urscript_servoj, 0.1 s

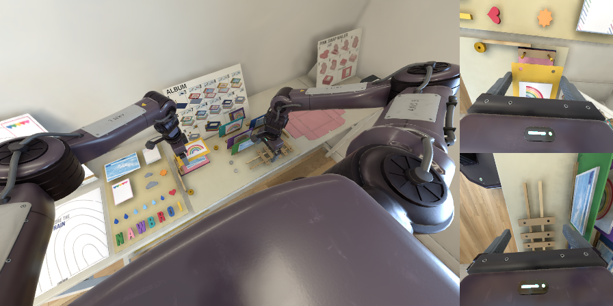R joints 93 79 -121 109 -63 -9 29, 368 -390 81, -1 0 -100, 100 -1 -1, 110. L joints 85 -5 -110 52 -71 7 60, 542 -38 100, 0 0 -100, 100 -1 0, 99. Torso joints 804. Base. Head -31 58. Camera 116 -40 700, 45 -27 -85, -51 -86 0
servoj([1.6252, 1.3725, -2.1177, 1.9054, -1.1008, -0.1488, 0.5090]) # right
rq_move(0) # right
servoj([1.4833, -0.0941, -1.9136, 0.9148, -1.2476, 0.1284, 1.0404]) # left
rq_move(26) # left
set_torso([0.804])
set_base([0.000, 0.000, 0.0000])
set_head([-0.5369, 1.0116])

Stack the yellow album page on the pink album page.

servoj([1.6162, 1.3710, -2.1202, 1.9026, -1.0861, -0.1531, 0.5091]) # right
servoj([1.4725, -0.0935, -1.9183, 0.9132, -1.2390, 0.1219, 1.0353]) # left
rq_move(52) # left
set_base([0.000, 0.000, -0.0004])
